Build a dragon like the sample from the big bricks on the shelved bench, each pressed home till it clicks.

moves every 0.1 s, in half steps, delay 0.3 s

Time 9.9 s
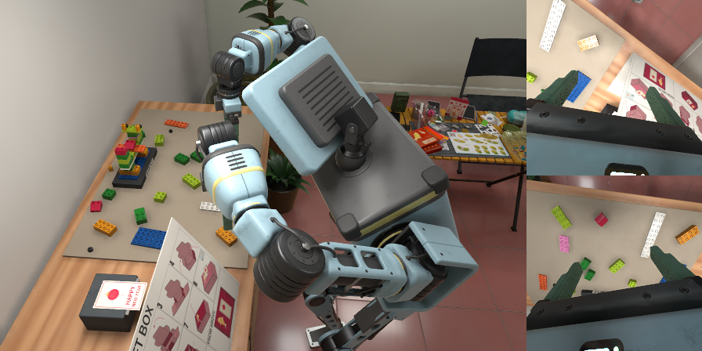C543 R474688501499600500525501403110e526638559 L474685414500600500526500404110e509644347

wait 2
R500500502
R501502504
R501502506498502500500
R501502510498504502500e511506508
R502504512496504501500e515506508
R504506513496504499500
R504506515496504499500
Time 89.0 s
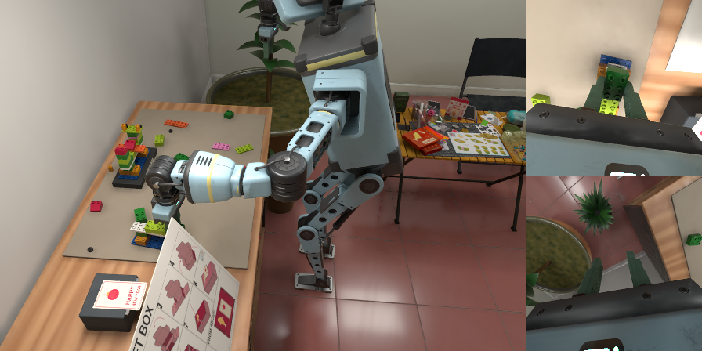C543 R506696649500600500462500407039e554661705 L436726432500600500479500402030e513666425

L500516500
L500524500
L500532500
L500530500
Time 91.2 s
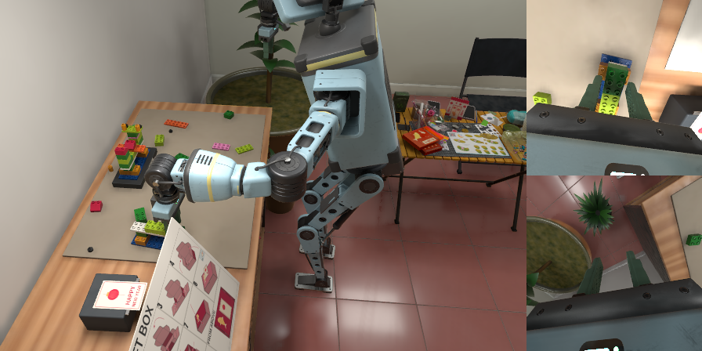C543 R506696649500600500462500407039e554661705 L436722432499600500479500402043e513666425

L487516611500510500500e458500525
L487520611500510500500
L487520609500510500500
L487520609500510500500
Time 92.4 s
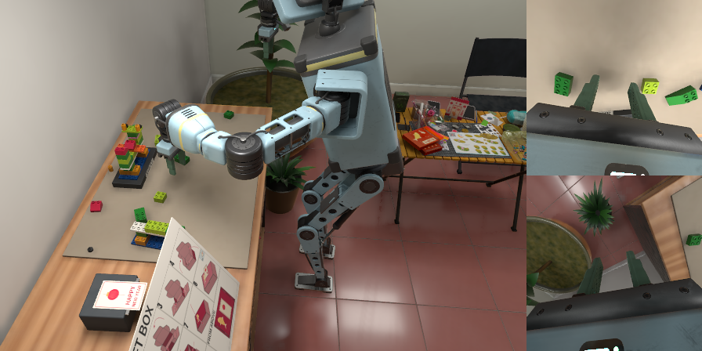C543 R506696649500600500462500407039e554661705 L428725499500600500458500409047e485667447

L493526568502508500500
L497528538500506500500
L498518514500504502500
hold
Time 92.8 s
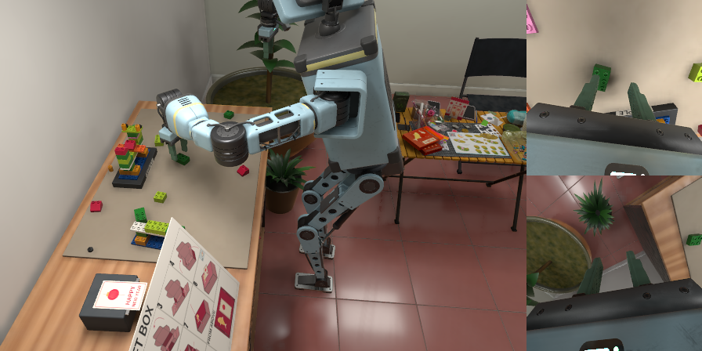C543 R506696649500600500462500407039e554661705 L426729521500600500451500413047e476670463

L500502500
hold
hold
hold
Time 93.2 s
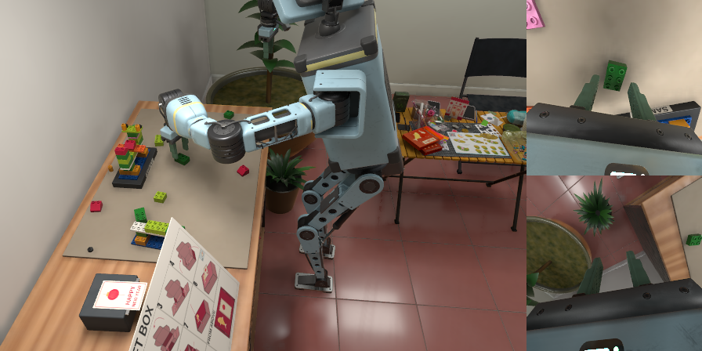C543 R506696649500600500462500407039e554661705 L425733526499600500448499415047e474672467

L500506498
L500514498
L500522500
L500524502
L500522500
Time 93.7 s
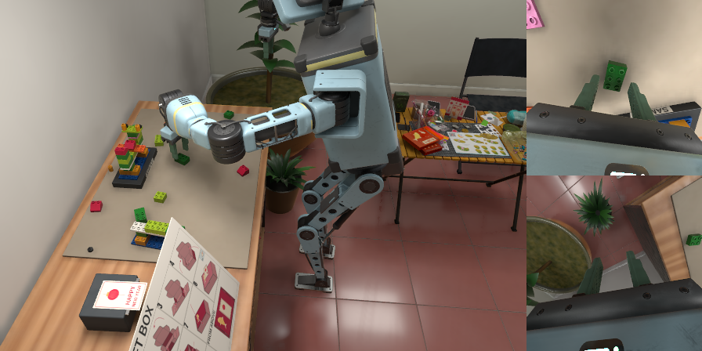C543 R506696649500600500462500407039e554661705 L425734526499600500448500415047e474673467

L500516500e500500500
L500510500
L500504500
L500502500
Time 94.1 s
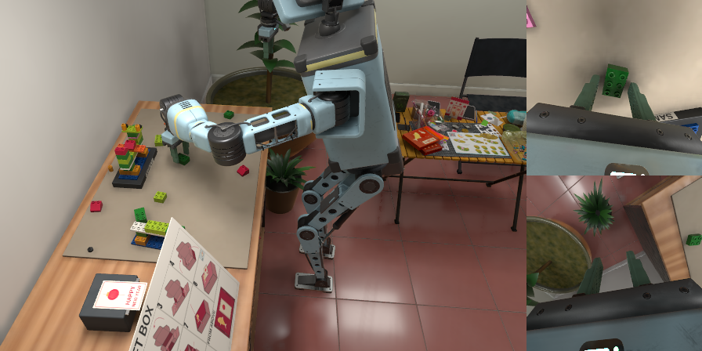C543 R506696649500600500462500407039e554661705 L425739526499600500448500415047e474675467

L500502500502502500473
hold
L500500500500500500500
hold
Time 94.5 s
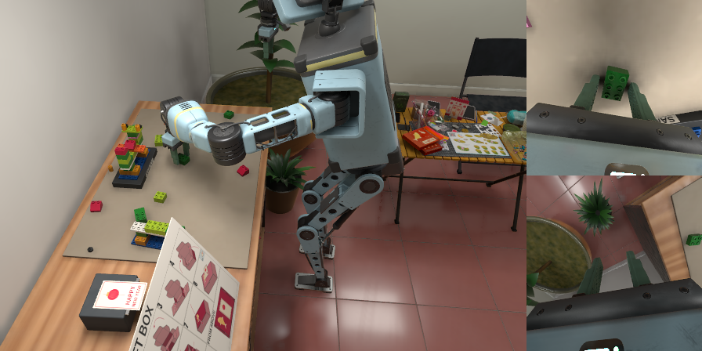C543 R506696649500600500462500407039e554661705 L425740526499600500448500415047e474675467

L500496498
L499478496
L498458488
L491450458500496500500
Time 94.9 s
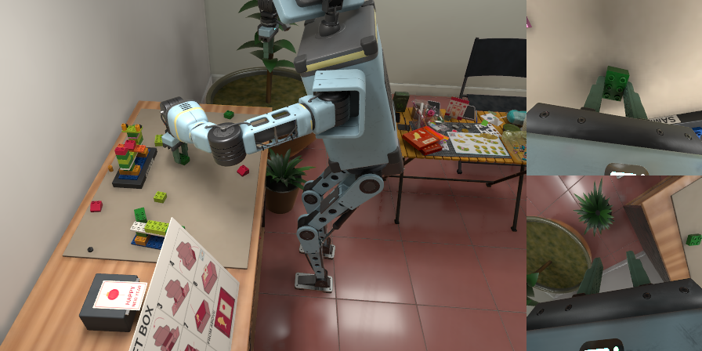C543 R506696649500600500462500407039e554661705 L425740526499600501448500415030e474675467

L486456427500492500500
L480468409500490500500
L477478402500490500500e526484453
L477484400500488500500e526484457
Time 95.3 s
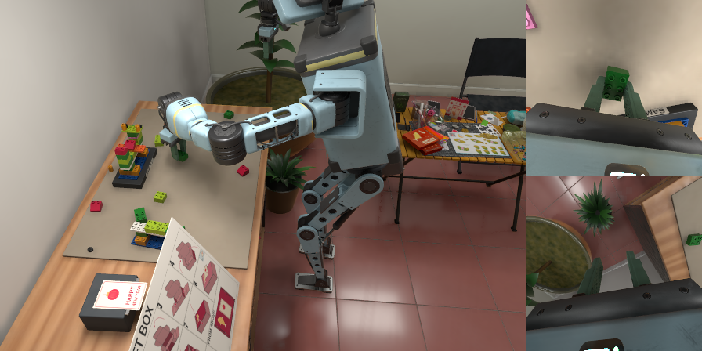C543 R506696649500600500462500407039e554661705 L424733522499600500449500414030e475672464

L479488400498488500500e525490461
L479492398498490500500e523494465
L477488398500490500500e520494470
L478486396500490500500e520494474
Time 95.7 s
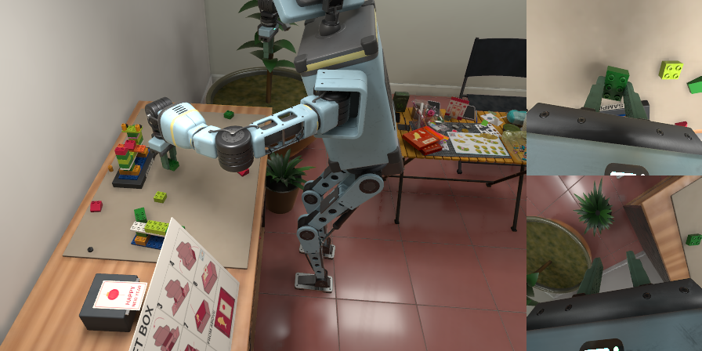C543 R506696649500600500462500407039e554661705 L420727502499600501456500410030e481668454

L477488398498490500500e515494482
L477490398498488500500e510494487
L477488400500488500500
L477486398500490500500
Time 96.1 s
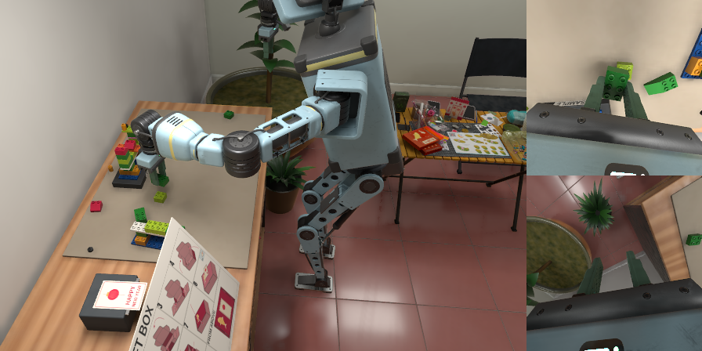C543 R506696649500600500462500407039e554661705 L415725480499600501463500407030e486667447

L479488400498490500500
L480490407498490502500
L481496417500490502500
L486508440500492500500
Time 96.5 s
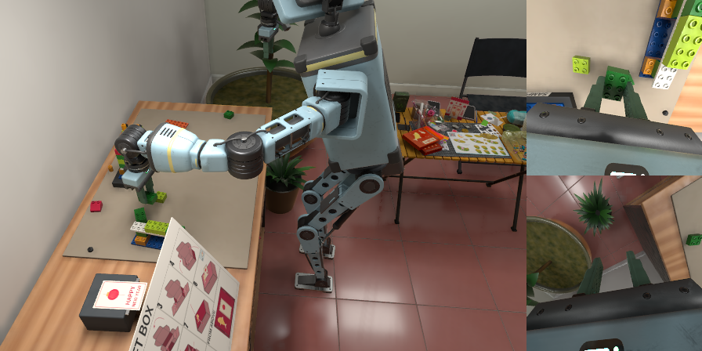C543 R506696649500600500462500407039e554661705 L411722457500600501470501405030e487666445

L491518464498492500500
L494514485
hold
hold
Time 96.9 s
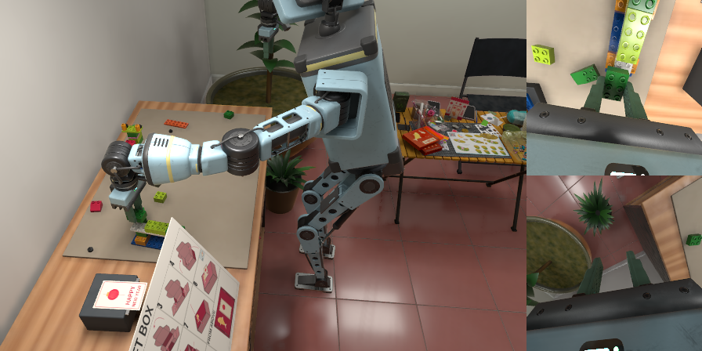C543 R506696649500600500462500407039e554661705 L407722440500600501477501403030e484666449

hold
L508506499
L516512498500500502500
L512512498
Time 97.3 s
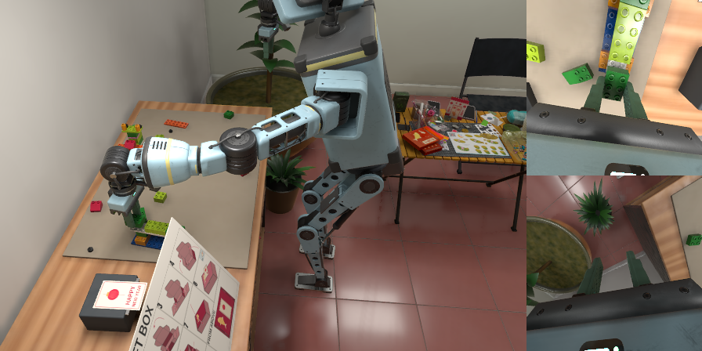C543 R506696649500600500462500407039e554661705 L407723438499600500479499402030e483667450

L504510499
L500510502
L500510502
L500510500
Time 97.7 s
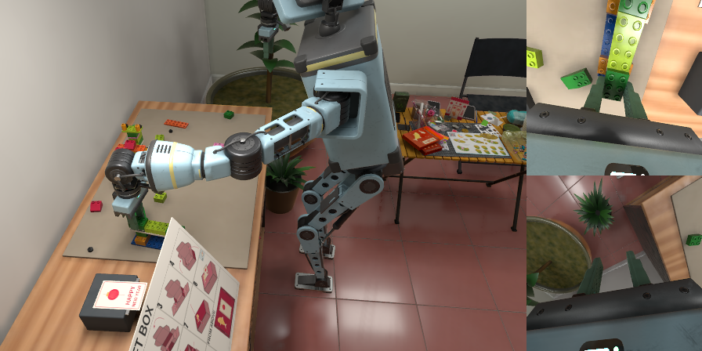C543 R506696648500600500462500407039e554661705 L409725437498600499479499402030e486668446

L500516500
L500524500
L500532500
L500530500
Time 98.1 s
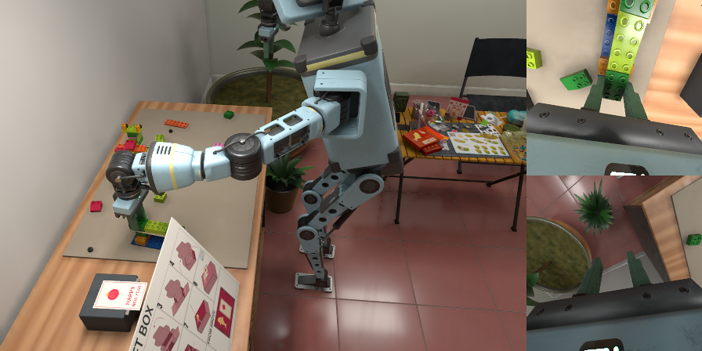C543 R506696649500600500462500407039e554661705 L409727438498600500479499402030e486669446

L500528500e500502500
L500516500
L500506500
L500502500
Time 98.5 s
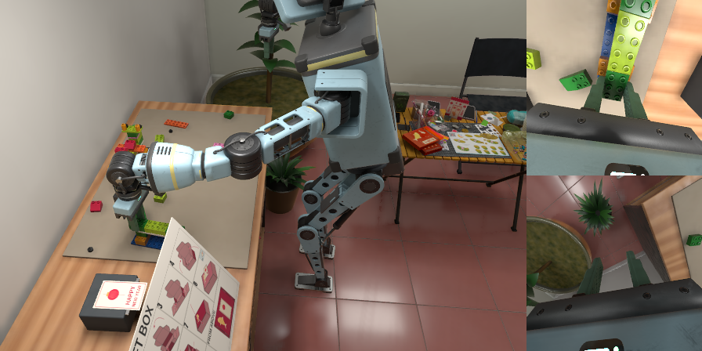C543 R506696649500600500462500407039e554661705 L409727438498600500479499402030e486668447

hold
hold
hold
L500502500500500500510
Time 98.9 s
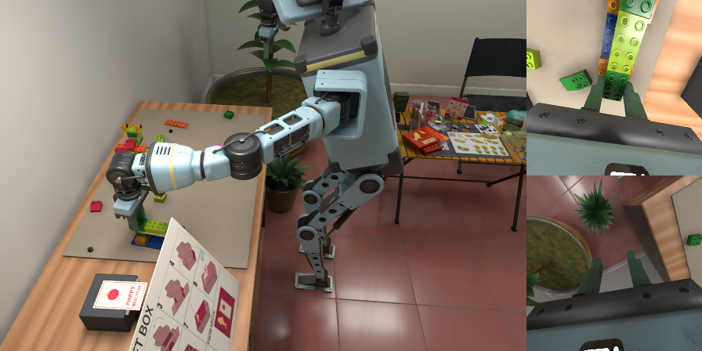C543 R506696649500600500462500407039e554661705 L409727438498600500479499402030e486668447

L500502500500500500509
hold
hold
L500496500
L500476500
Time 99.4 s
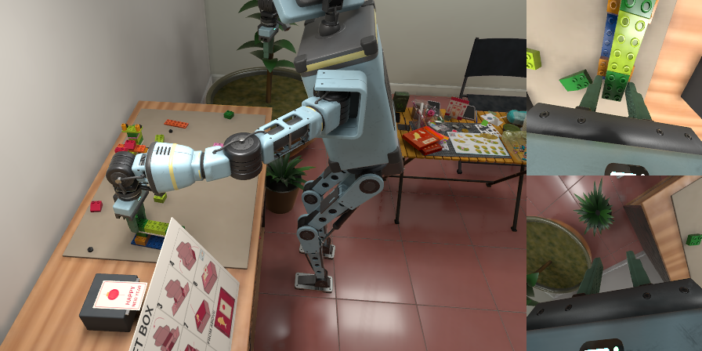C543 R506696649500600500462500407039e554661705 L409728438498600500479499402039e486668447

L499454506500500500524
L498438532500498500500
L496438562500494502500
L494458588499492504500
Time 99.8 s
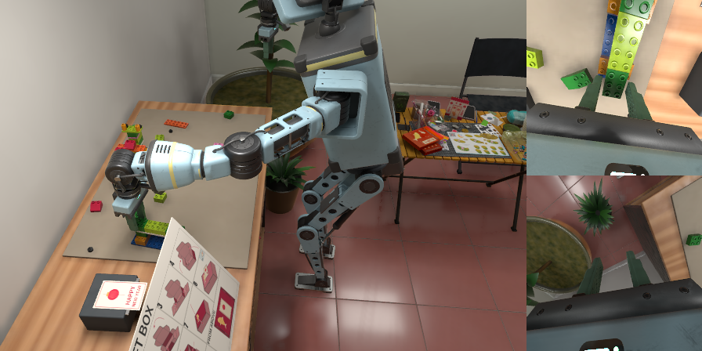C543 R506696649500600500462500407039e554661705 L409724438498600500479499402040e486667446

L492482602502492502500
L492496608502492502500e485496518
L492500608502492502500e483494524
L492502608502494502500
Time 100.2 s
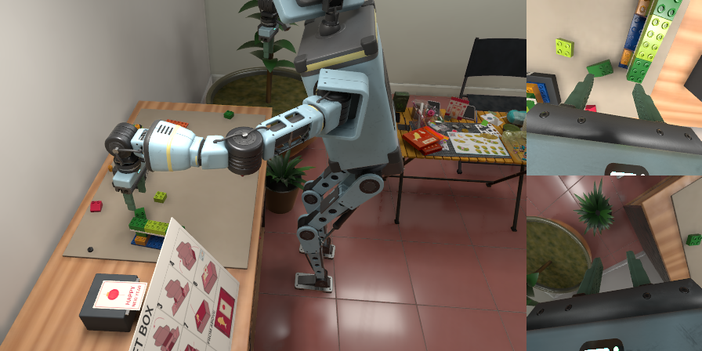C543 R506696649500600500462500407039e554661705 L408713452496600499484499401063e487663446

L492502608501494504500
L492504608501492504500
L492502608502492502500
L492502608500494502500e471496553
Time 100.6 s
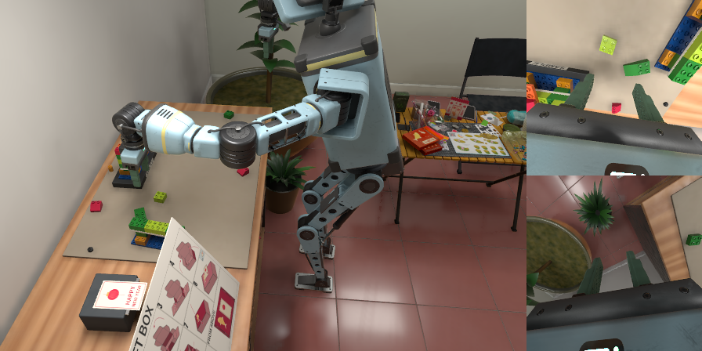C543 R506696649500600500462500407039e554661705 L406713476494600500489499401063e483663451

L492502608499494504500e470494557
L494502608501492504500e472498559
L494502608502492502500
L492502606500492502500
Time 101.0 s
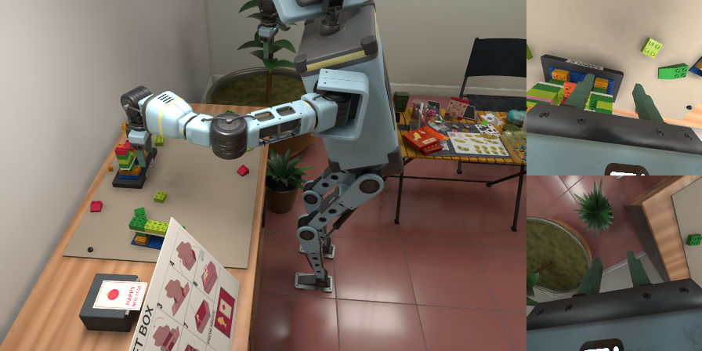C543 R506696649500600500462500407039e554661705 L404714499492600499495499400063e476663461

L492500608499492504500
L492502608501494504500
L492506606501494504500
L492522602499492504500e490504591
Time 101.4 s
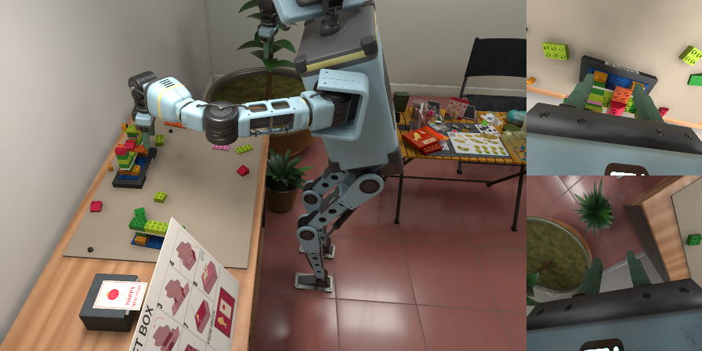C543 R506696649500600500462500407039e554661705 L402714523490599499501499400063e470663476

L493540594499492504500e496510590
L494560572501494504500
L496572544501494504500
L498568518500494502500
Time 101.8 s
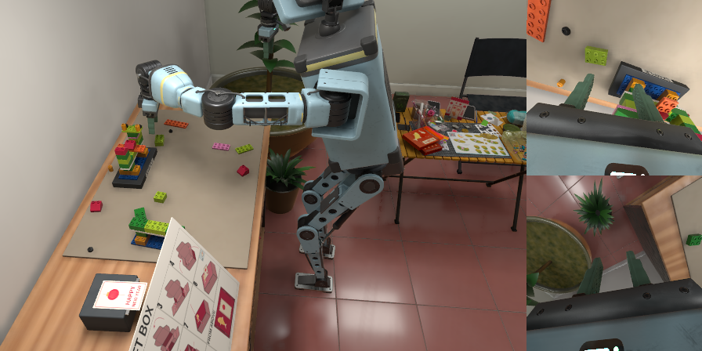C543 R506696649500600500462500407039e554661705 L400717545487599498506499400063e467664495

L497548506500494502500
L498526500
hold
hold
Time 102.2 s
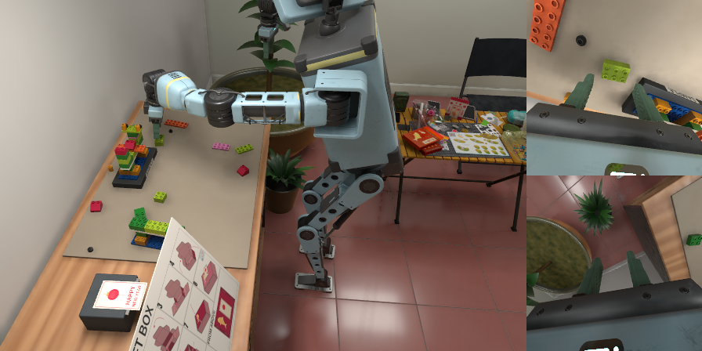C543 R506696649500600500462500407039e554661705 L399731553485599498511499401063e467670507

hold
hold
L502506500500502502500
L502516498500504502500
L502522498
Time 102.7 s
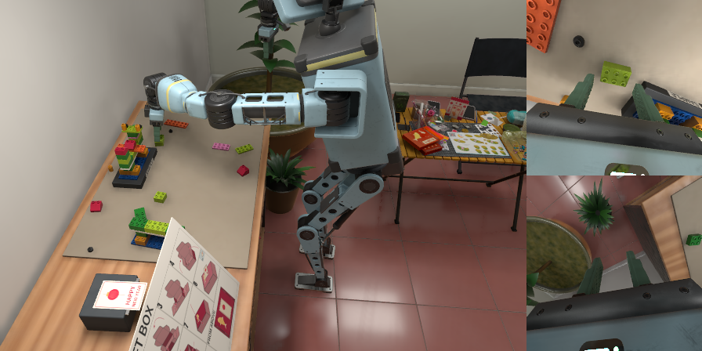C543 R506696649500600500462500407039e554661705 L399733553485599498512500401063e468672507

L500522500
L500520500
L500516500
L500510500
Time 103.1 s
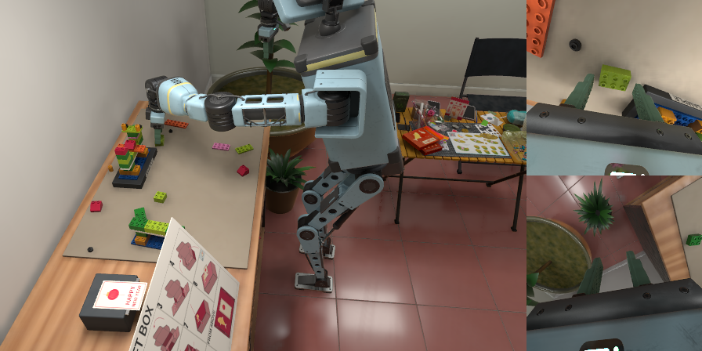C543 R506696649500600500462500407039e554661705 L399737553484599498510500401063e468674506

hold
L500502500
L500502500500500500473
hold
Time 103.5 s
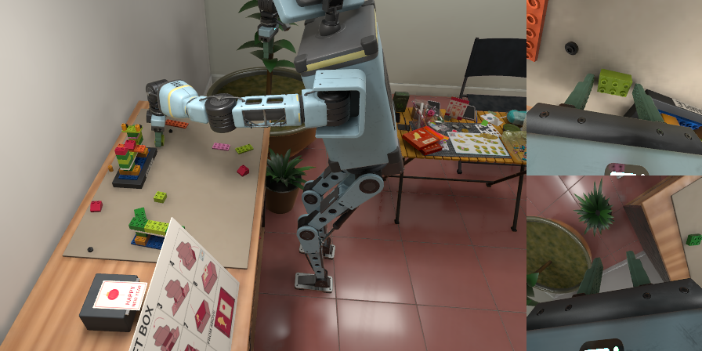C543 R506696649500600500462500407039e554661705 L399739553484599498510499401063e468676507

hold
hold
L500496500
L500476500
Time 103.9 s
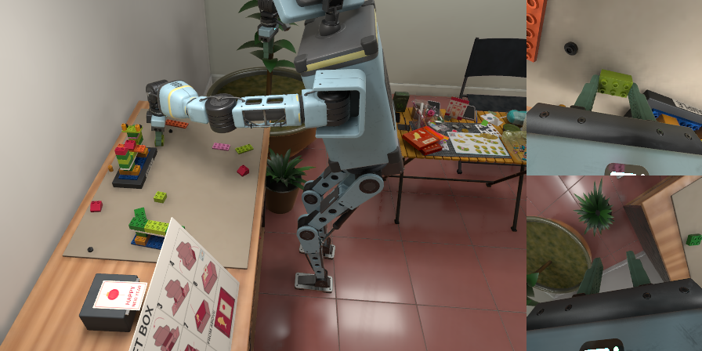C543 R506696649500600500462500407039e554661705 L399740553484599498510499401046e468676507

L500450500500498500500
L500422500500490500500e495456491
L500404498500482500500e494446497
L500396498500478500500e498444502
L501394496500476500500e499444506
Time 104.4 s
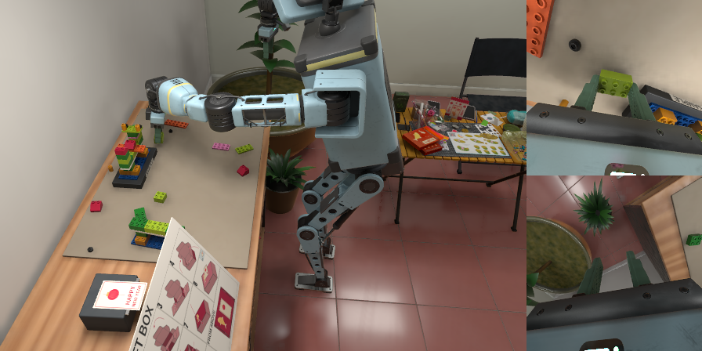C543 R506696649500600500462500407039e554661705 L399734553484599498511499401046e468673506

L500398482500476498500e502448498
L503404462500478498500e503452478
L505426434500478500500e501462448
L506452412500478500500
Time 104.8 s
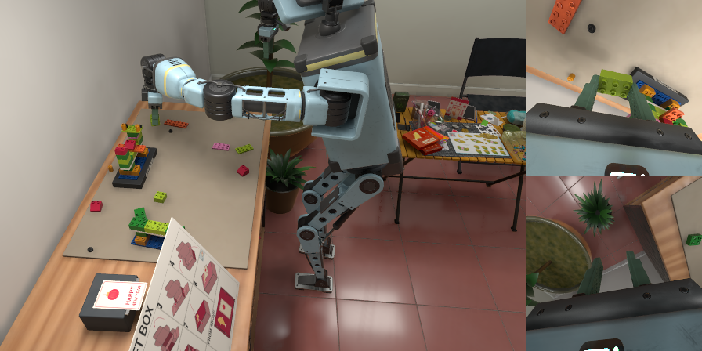C543 R506696649500600500462500407039e554661705 L399713553484599496526500403046e467662506

L506476398500478500500
L506488392500478500500
L508498392498476498500
L508498392498476498500e518498424
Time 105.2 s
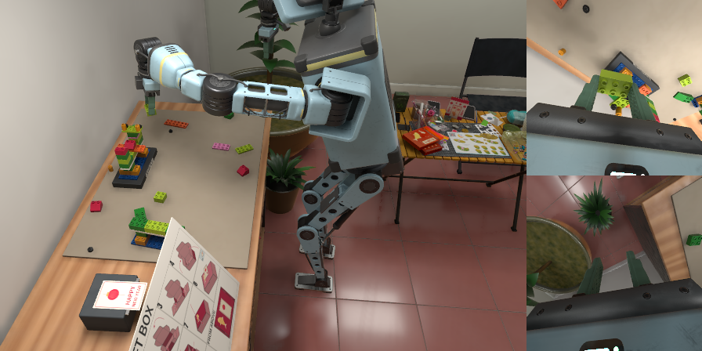C543 R506696649500600500462500407039e554661705 L401697540485599493542500409046e468654495

L506496392500478500500e522496424
L506496392500478500500e523498431
L508496394500478500500e525500437
L508498394500476500500e526504439
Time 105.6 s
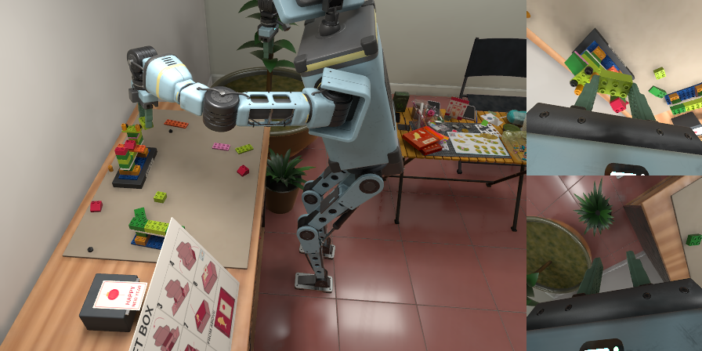C543 R506696649500600500462500407039e554661705 L402695517487599490557499418046e471654477

L506496392500476500500e528502445
L506496392500478500500e529500449
L506494394500478500500
L508500392498478498500
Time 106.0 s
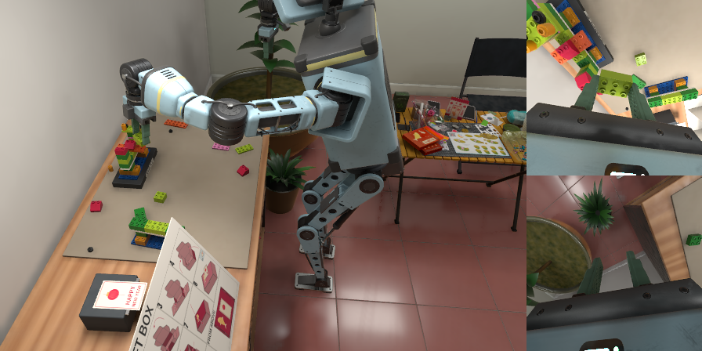C543 R506696649500600500462500407039e554661705 L404694493489599489570500429046e476654462

L508496394500478500500
L508498392500476500500
L508506392498476500500
L505518400498478500500
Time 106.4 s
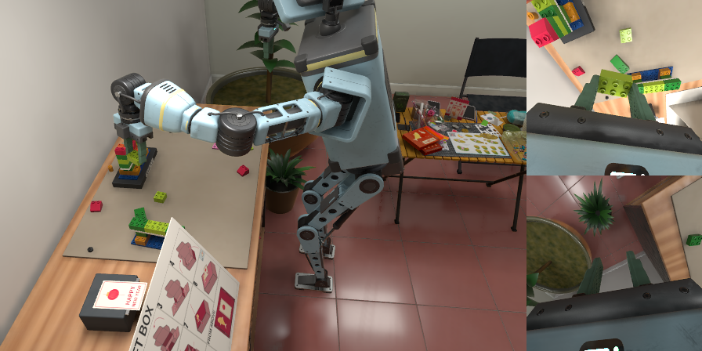C543 R506696649500600500462500407039e554661705 L406693470491599487581499441046e482654453

L506544414500478500500e517512480
L505570434500478500500
L503586460500476500500
L502586484500478502500
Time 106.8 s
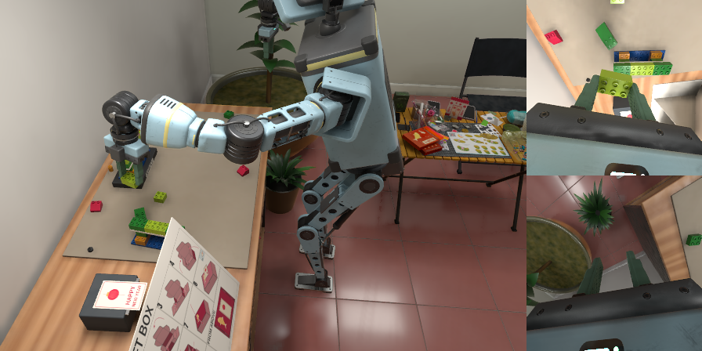C543 R506696649500600500462500407039e554661705 L408695447494599486590499456046e486656447

L501570496500482500500
L500548500500486500500
L500524502500490500500
hold
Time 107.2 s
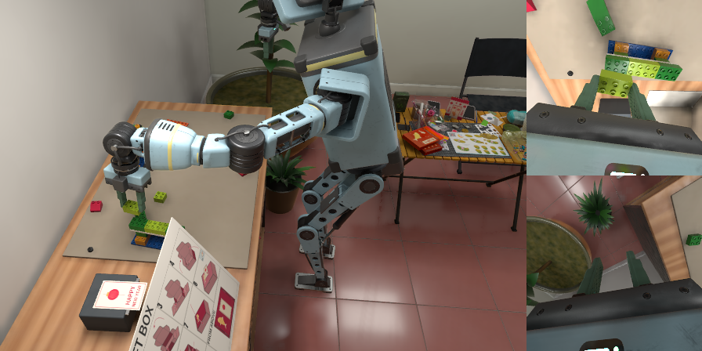C543 R506696649500600500462500407039e554661705 L409712438496599485596500472046e488662445

L500500502
hold
L500502500
L502506498
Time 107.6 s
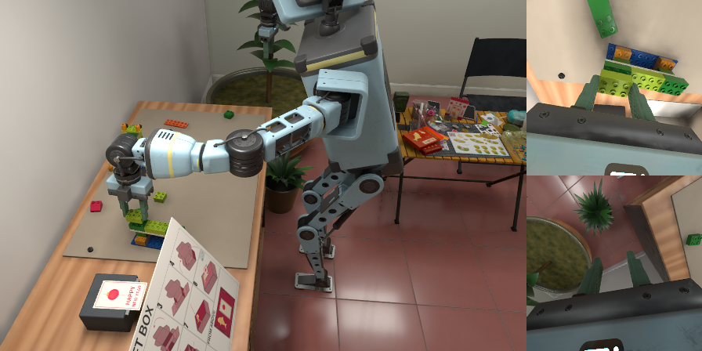C543 R506696649500600500462500407039e554661705 L409718438497599485598499480046e487664445

L504510497500500502500
L503510496
L500510498
L500508502
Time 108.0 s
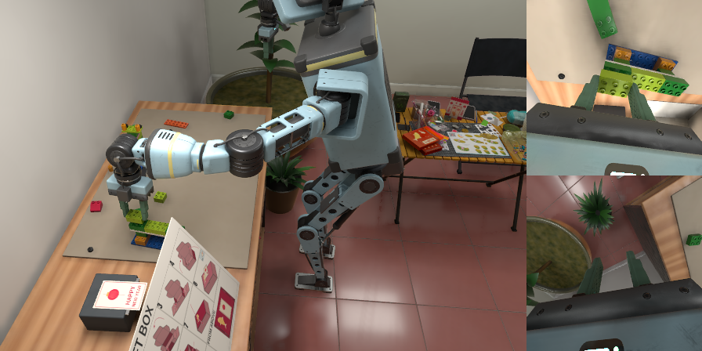C543 R506696649500600500462500407039e554661705 L409719438497599485598499480046e487665445

L500508502
L500510500
L500514500
L500524498
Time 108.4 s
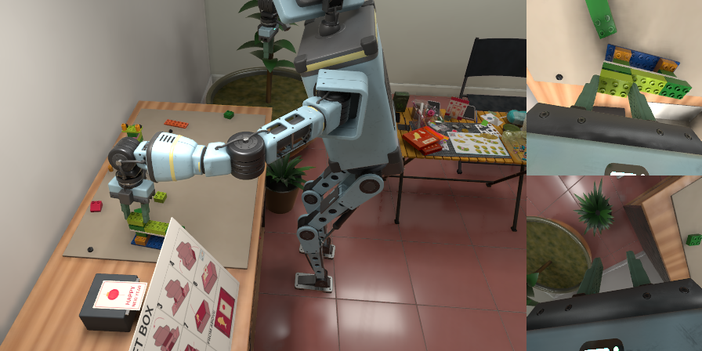C543 R506696649500600500462500407039e554661705 L409721437497599485598500480046e488666444

L500532498502500498500
L500530498
L500526498
L500516498
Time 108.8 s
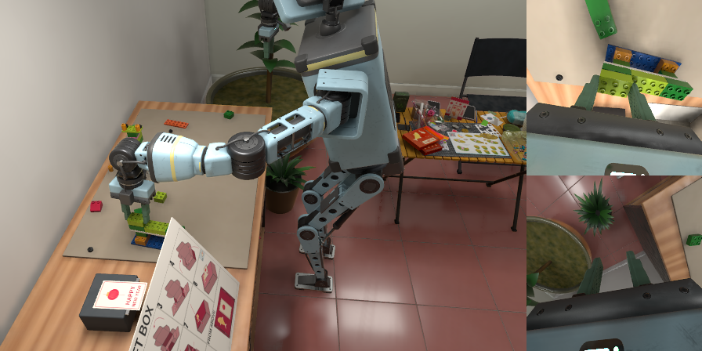C543 R506696649500600500462500407039e554661705 L409722437496599484598501480046e488666444

L500504500500500498500
L500502500
Le502492500
hold
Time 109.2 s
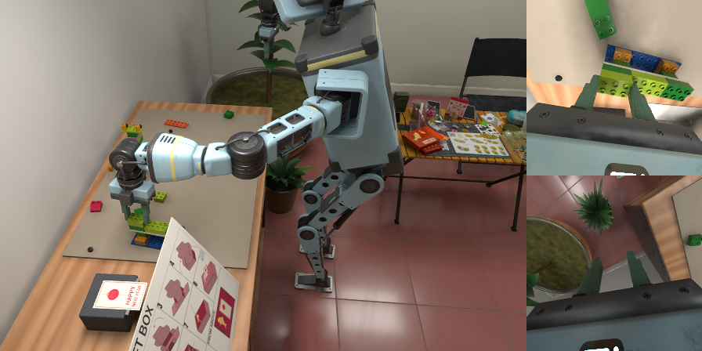C543 R506696649500600500462500407039e554661705 L409722437496599484598500480046e488666445

hold
L500502500500500500510
L500502500500500500509
hold
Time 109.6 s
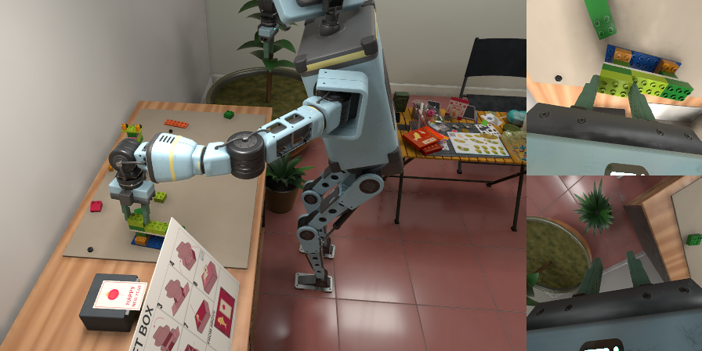C543 R506696649500600500462500407039e554661705 L409722437497599484598500480046e488665444

hold
L500496500
L500478500
L501458506502500500500
